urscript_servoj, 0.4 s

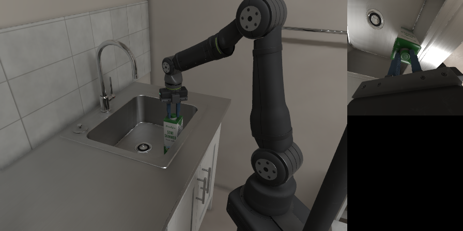R joints -21 23 96 0 62 -151, 460 168 239, 0 0 -100, -14 -99 0, 26. Camera -414 509 783, 80 -32 -50, -36 -93 0
servoj([-0.3655, 0.3939, 1.6741, -0.0028, 1.0745, -2.6376])
rq_move(194)

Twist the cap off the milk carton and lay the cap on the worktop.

servoj([-0.3648, 0.3675, 1.6459, -0.0017, 1.1331, -2.9189])
rq_move(255)
